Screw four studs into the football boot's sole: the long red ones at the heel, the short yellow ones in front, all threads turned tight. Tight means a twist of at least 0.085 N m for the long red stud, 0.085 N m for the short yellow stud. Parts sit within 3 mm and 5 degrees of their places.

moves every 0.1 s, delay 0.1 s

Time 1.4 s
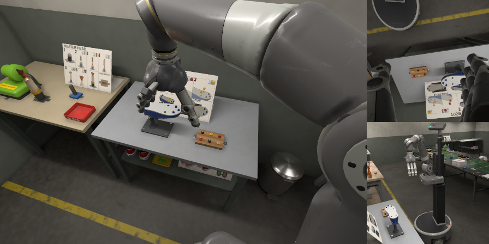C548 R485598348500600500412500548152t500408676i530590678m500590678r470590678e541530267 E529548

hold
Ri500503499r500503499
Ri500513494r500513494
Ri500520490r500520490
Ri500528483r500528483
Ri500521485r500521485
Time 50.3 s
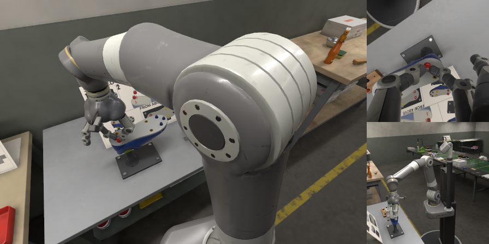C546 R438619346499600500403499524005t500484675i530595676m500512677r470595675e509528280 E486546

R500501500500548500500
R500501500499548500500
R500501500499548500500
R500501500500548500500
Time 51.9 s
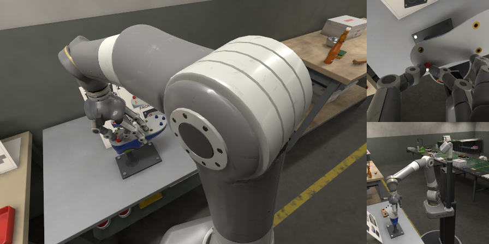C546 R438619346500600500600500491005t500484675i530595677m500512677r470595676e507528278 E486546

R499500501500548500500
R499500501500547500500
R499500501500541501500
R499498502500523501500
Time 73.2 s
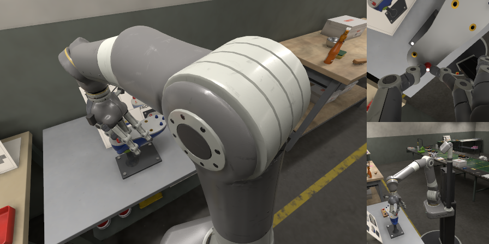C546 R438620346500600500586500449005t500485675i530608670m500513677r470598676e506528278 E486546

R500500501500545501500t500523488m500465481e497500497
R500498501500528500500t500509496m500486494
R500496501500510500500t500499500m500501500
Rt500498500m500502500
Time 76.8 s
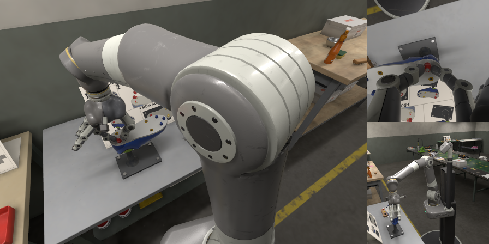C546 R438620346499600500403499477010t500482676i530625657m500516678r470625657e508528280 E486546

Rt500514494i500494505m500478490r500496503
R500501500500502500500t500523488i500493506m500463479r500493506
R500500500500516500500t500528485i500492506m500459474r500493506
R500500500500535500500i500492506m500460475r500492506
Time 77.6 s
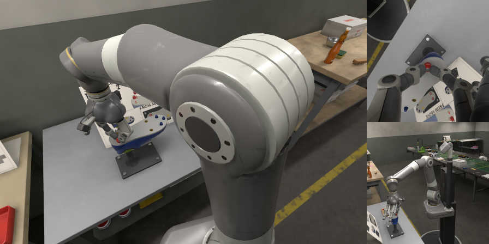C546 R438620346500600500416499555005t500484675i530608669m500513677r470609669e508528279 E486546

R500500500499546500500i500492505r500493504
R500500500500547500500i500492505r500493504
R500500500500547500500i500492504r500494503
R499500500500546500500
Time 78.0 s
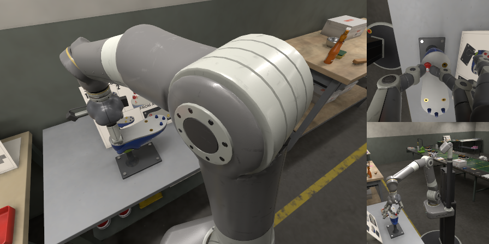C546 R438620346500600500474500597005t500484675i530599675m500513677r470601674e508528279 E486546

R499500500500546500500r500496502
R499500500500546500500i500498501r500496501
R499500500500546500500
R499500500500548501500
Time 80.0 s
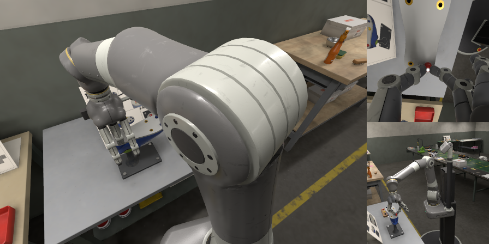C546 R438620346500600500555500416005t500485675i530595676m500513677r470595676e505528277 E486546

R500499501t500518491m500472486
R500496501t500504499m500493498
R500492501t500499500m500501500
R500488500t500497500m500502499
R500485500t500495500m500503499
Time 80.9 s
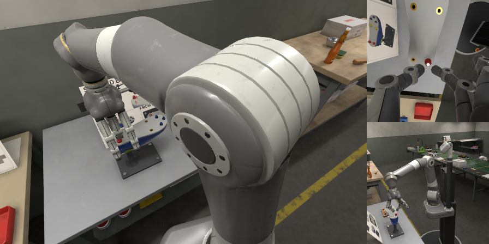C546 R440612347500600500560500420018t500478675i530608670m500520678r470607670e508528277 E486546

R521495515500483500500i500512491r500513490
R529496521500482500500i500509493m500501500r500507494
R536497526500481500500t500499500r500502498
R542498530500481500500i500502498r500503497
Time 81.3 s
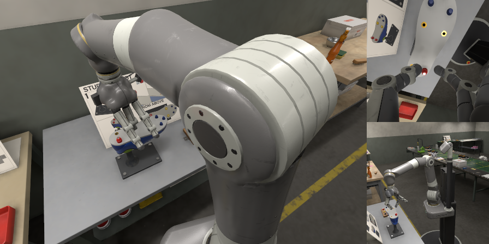C546 R450609355499600500579501439025t500475676i530623658m500523678r470620661e512527278 E486546

R544500532500481500500r500503497
R545503532500481499500i500502498r500503497
R545505532501481499500i500503497r500503497
R544506532501481500500r500506494
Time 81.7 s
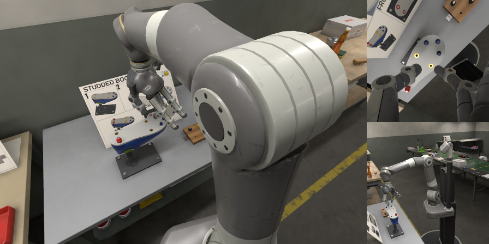C546 R470610369500600500594500466026t500474676i530622660m500524678r470618663e513527281 E486546

R544507532500482500500
R544510532500482500500i500504496
R544513532501481500500
R544515531501482499500e491507522
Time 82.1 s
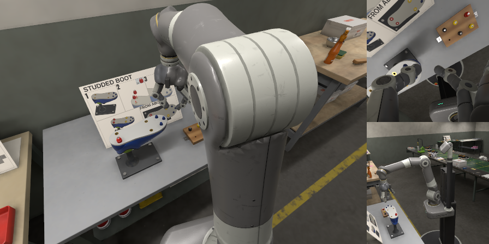C546 R490614383499600499600501494026t500474676i530622660m500524678r470619662e510529289 E486546

R543518530501484499500e491509525
R541521530501488500500
R541524529501493500500
R538529527501497500500
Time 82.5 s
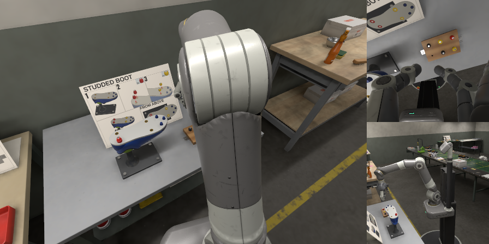C546 R509622397499600499599501516026t500474676i530622659m500524678r470619662e507534302 E486546

R534535525
R529541522
R523544517
R515541511
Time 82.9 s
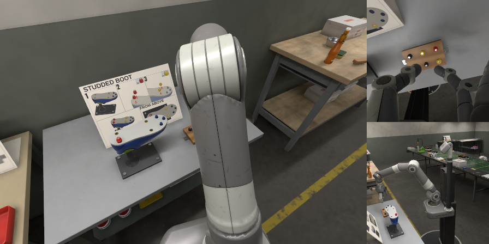C546 R524639407499600499598501518026t500474676i530622659m500524678r470619662e507542316 E486546

R508534506
R503526502
R500519500
R499510500
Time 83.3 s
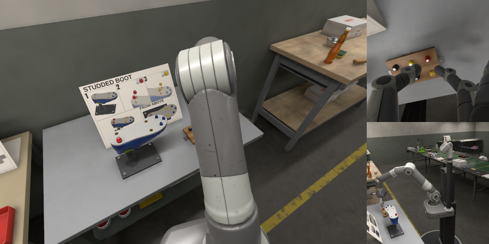C546 R527653410499600500598501518026t500474676i530622659m500524678r470619662e506545322 E486546

hold
hold
hold
hold
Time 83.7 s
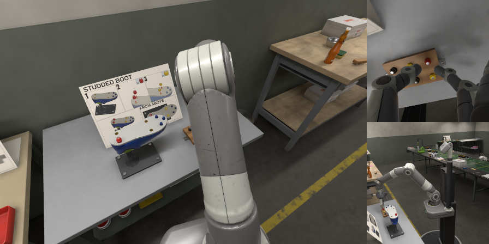C546 R527655410500600500598500517026t500474676i530622659m500524678r470619662e506545322 E486546

R500508500
R500515500
R500516500
R500513499
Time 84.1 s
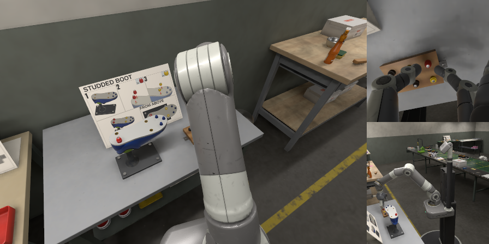C546 R527660410499600500598501517026t500474676i530622659m500524678r470619662e506547324 E486546

R500510500
R500507500
R500504500
R500502500
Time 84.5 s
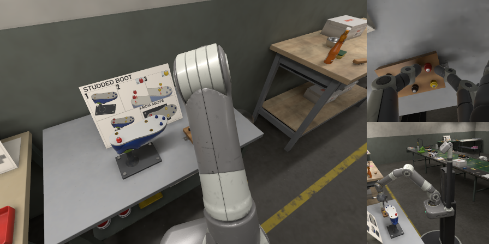C546 R527663410499600500598501517026t500474676i530622659m500524678r470619662e505548325 E486546

hold
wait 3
R501500499t500504500i500503497m500496500
Rm500495500
Rt500504500
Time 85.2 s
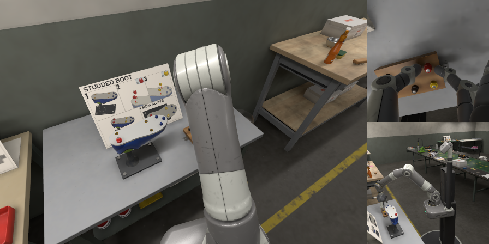C546 R527663409500600500598500517023t500476676i530622660m500522678r470619662e505548325 E486546

Rt500504500m500495500
Rt500504500m500495500
Rt500504500m500495500
Rt500501500m500499500
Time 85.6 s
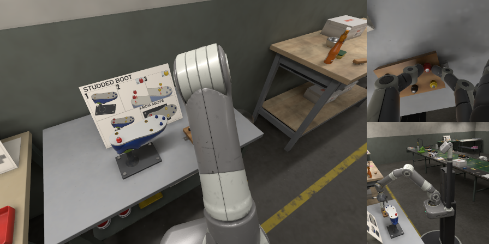C546 R527663409499600500598500517013t500480676i530621660m500517678r470619662e505548325 E486546

Rt500502499i500503498m500496498r500505496
Rt500504499i500499501m500492497r500501499
Rt500504498i500495504m500493497r500497502
Rt500505499i500492506m500493498r500494505
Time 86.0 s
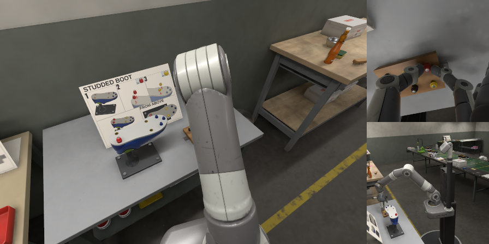C546 R527663409499600500598500517011t500481676i530621661m500515678r470617664e505548325 E486546

Ri500492506r500496503
Ri500492506r500498501
Ri500492505
R500497500t500504498i500493504r500497502
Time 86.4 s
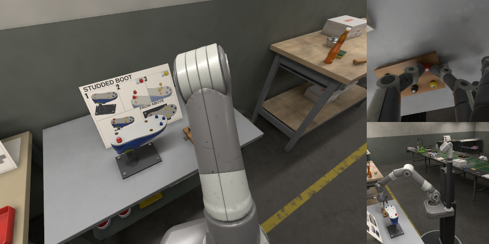C546 R527663409499600500598500517010t500481676i530610668m500515678r470611668e505548325 E486546

R500493500r500494504
R500490500t500505498i500495503m500493498
R500488500500497500500i500494503
R500482500500486500500
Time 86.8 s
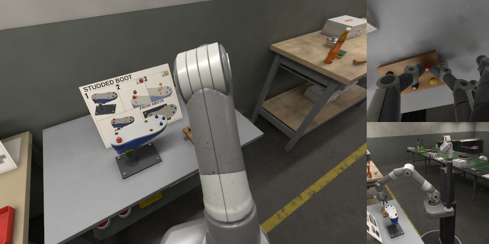C546 R527659409500600500598500519010t500481676i530603672m500515678r470606671e506546323 E486546

R499474499500473500500
R495465495500461500500
R491458491500452500500
R484454485499449499500
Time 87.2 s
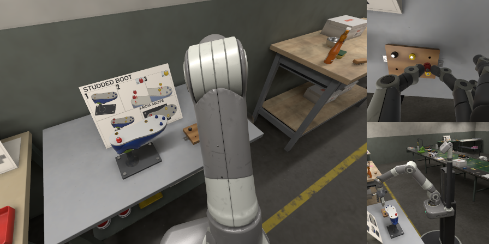C546 R525644407499600501572500569010t500481676i530600674m500515678r470606671e512540315 E486546

R478453479499449499500
R470456474499449500500
R465461470499449500500
R461468469499450500500
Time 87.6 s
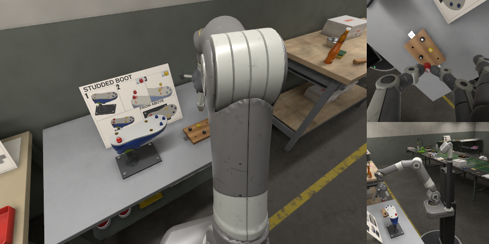C546 R513625396500600501501499600010t500481676i530600674m500515678r470606671e516532300 E486546

R457473468499449500500
R454478468499449500500
R452481468499449500500
R450484468499449499500
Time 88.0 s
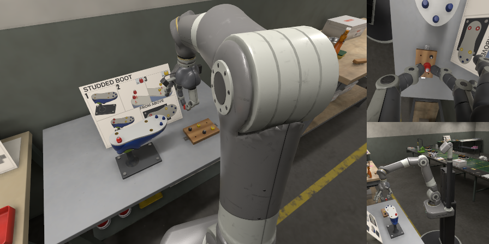C546 R493614382500600501429499570010t500481676i530600674m500515678r470606671e518528287 E486546

R449487470499449499500
R448490471499449500500
R447492472499450500500
R446494473499450500500
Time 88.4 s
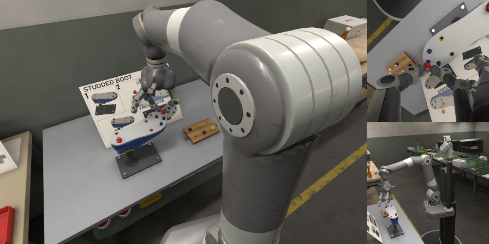C546 R470609369500600501400500499010t500481676i530600674m500515678r470606671e517527283 E486546

R445497475499449500500
R445500477499449500500
R446502479500449500500
R454503483500449501500
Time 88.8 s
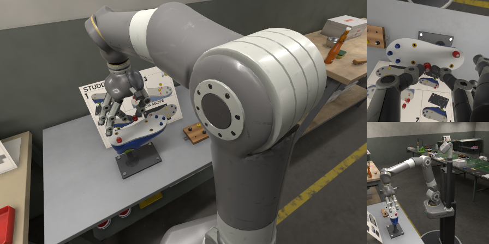C546 R445609359501600500431501427010t500481676i530600674m500515678r470606671e511528286 E486546

R466505488500451501500
R477507493500458501500
R485508496500468501500
R492505498500482500500
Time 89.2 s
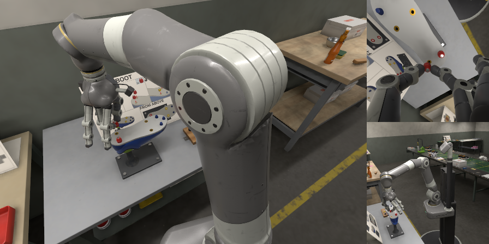C546 R434611355500600500489500401010t500481676i530600674m500515678r470606671e507530289 E486546

hold
R500500500500500501500
R501500500
hold
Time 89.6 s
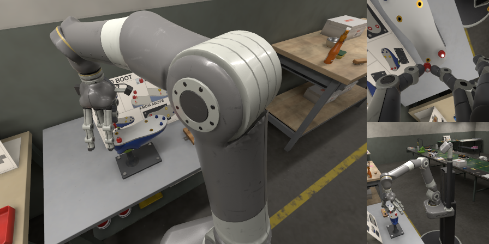C546 R433612355500600500494500400010t500481676i530600674m500515678r470606671e507530290 E486546

R500501500500499500500
R500506499500492500500
R500512497500486500500
R500512498500490500500e497500498
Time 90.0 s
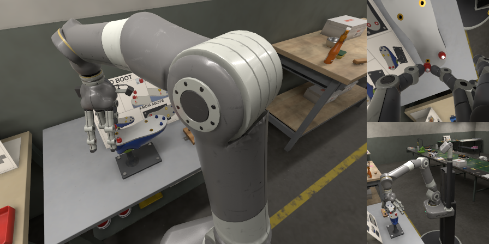C546 R433615354500600500506500400010t500481676i530600674m500515678r470606671e507530290 E486546

R501510499
R500507500
R501504501
hold
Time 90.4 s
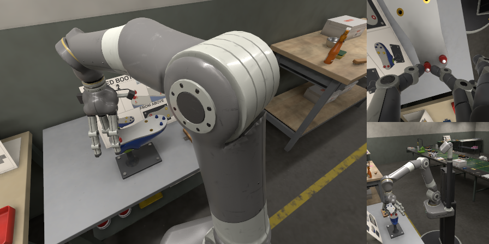C546 R433618354500600500508500400010t500481676i530600674m500515678r470606671e506530289 E486546

hold
R500500500
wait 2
R500502500
R500504500
R500504500
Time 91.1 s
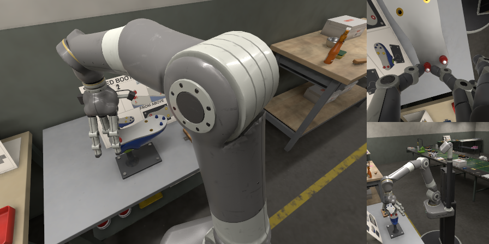C546 R433619354500600500508500400010t500481676i530600674m500515678r470606671e506530290 E486546

R500503500
R500503499r500499500
hold
Rr500499500
Rr500497502
R500502499499503500500t500508497i500502499m500490496r500498501
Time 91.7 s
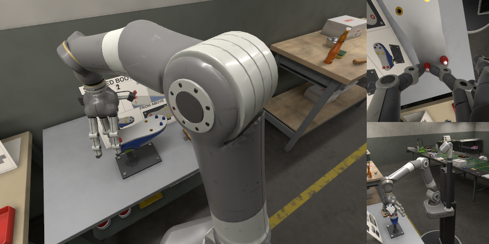C546 R433620354500600500508500400009t500481676i530600674m500514678r470604672e506530290 E486546

R500502500499521500500t500510497i500505497m500487495r500502499
R500502500500540500500t500511496i500508496m500486494r500505497
R501502499500548500500t500511496i500507496m500485494r500506496
R501502499499549500500t500511496i500505497m500484493r500505497
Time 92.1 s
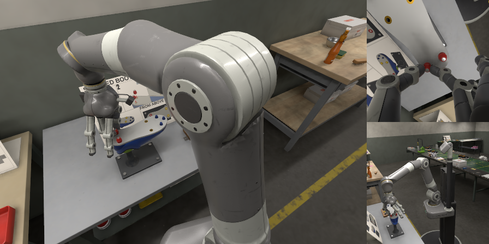C546 R433620354499600500468500405008t500482675i530606670m500513677r470606671e505530289 E486546

R501502500499549500500t500512495m500483492
R501502500500550499500
R501502500500550499500t500513494m500481491r500499500
R501501500499549500500t500514495i500499501m500479491
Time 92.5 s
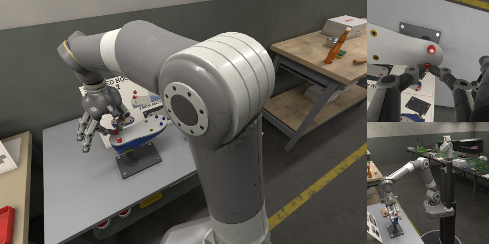C546 R433620355500600500411500454008t500482675i530609668m500514677r470610668e504531289 E486546

R501501500499549500500
R501501500500549500500t500515494i500498501m500477490r500499501
R501501499500549500500t500516493i500498501m500476488
R501501499500549500500i500498501m500475488r500498502
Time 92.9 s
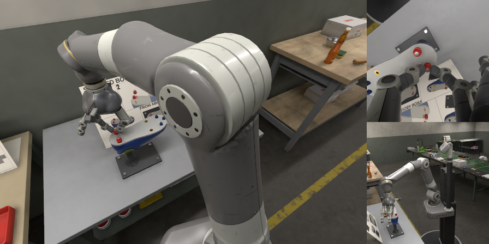C546 R433620355500600500404500527007t500483675i530608669m500514678r470609669e503531288 E486546

R501501500500549500500t500517492m500474487r500497501
R500501499500549500500
R500501499499549500500i500498501m500473487r500498501
R500501500499548500500
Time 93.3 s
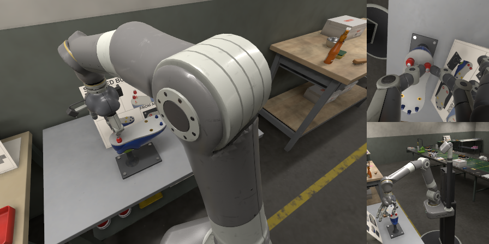C546 R433620355500600500449499586007t500483675i530607670m500514677r470605671e502531287 E486546

R500501500500548500500
R500501499500548500500
R500501500500548500500
R499501500499549500500
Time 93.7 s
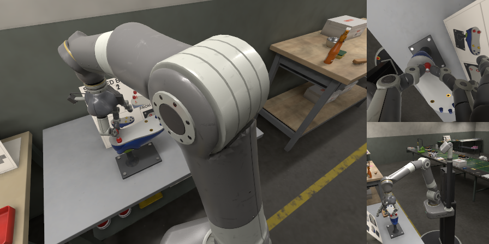C546 R433620355500600500522500598007t500483675i530605671m500513677r470605671e502530286 E486546

R499501500499549500500e494501496
R499501500500548500500
R499501500500548500500
R499501500500548500500
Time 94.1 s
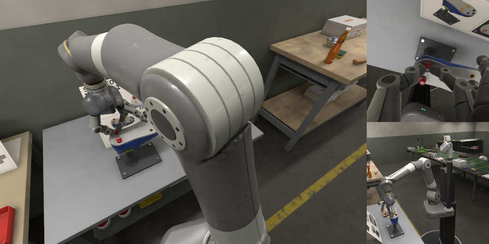C546 R433620355500600500583500555007t500483675i530605671m500514677r470605671e500531284 E486546

R499501501500548500500
R499501501500549500500
R500501501500549500500
R500501501500548500500
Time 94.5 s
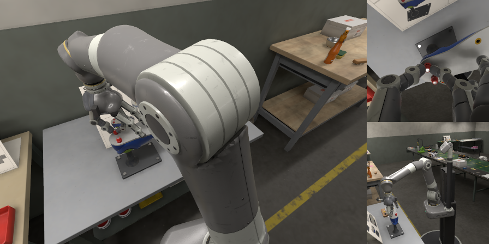C546 R433620354500600500598500482007t500483675i530605671m500514677r470605671e498531283 E486546

R500501501500548500500
R500501501500548500500
R500500501501542500500
R500499501501524500500
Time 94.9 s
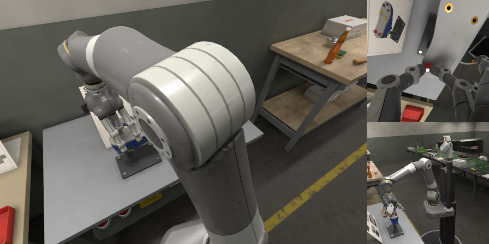C546 R433620354500600499561499421007t500483675i530605671m500514677r470605671e497531282 E486546

R500498501
hold
R501498501
hold
hold
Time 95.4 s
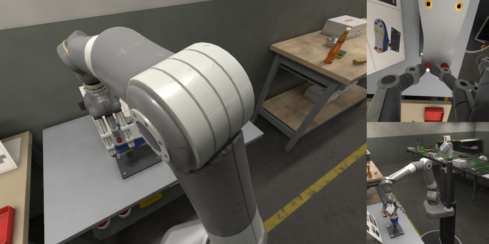C546 R433620354500600500550500414007t500483675i530605671m500514677r470605671e497531282 E486546

R500497501t500511495m500482492
R500496501500496500500t500503499m500496499
R501496501500479500500t500499500m500501500
R501497501500460501500t500497500m500502499
R500499500500452501500t500496500m500502499
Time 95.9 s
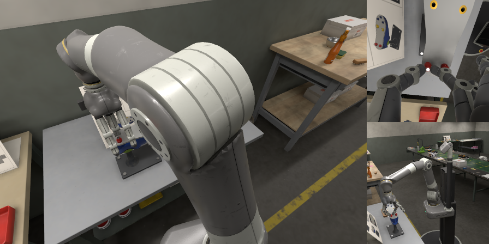C546 R433619355500600500569500427009t500483675i530605671m500515678r470605671e498531283 E486546

R500500500500452500500t500497500
R500501500500451500500i500505497m500503500r500505497
R500500500500451500500i500512493r500512492
R500500500500452500500t500499501i500513491r500515490
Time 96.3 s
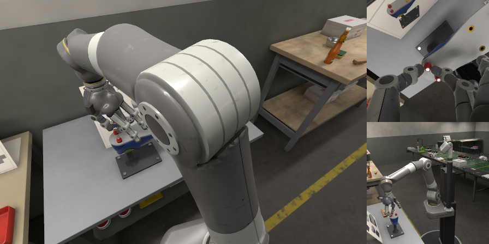C546 R433619355500600500600500495015t500480675i530608669m500518677r470607670e499531284 E486546

R500500499500452500500i500512491m500501501r500513490
R500500500500451500500i500505495r500508493
R500500500500451501500i500505496
R500500500500452500500i500505496r500503497
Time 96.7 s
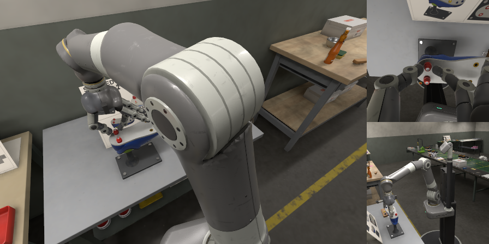C546 R433619355500600500576500565017t500479676i530618663m500519678r470619662e501531285 E486546

R501500500500452500500r500506495
R500500500500452500500i500505496
R500500500500451500500r500505496
R500500500500451500500r500503497
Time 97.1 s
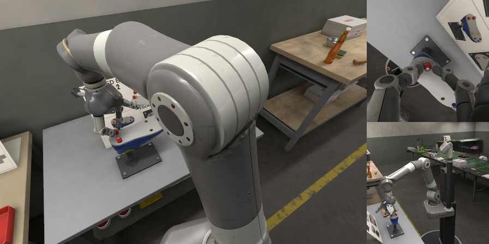C546 R433619355500600500511500599017t500479676i530623659m500519678r470623659e502530286 E486546

R500500500500452500500e499500500
R501500500500452500500
R500500499500452500500
R501500500500452500500
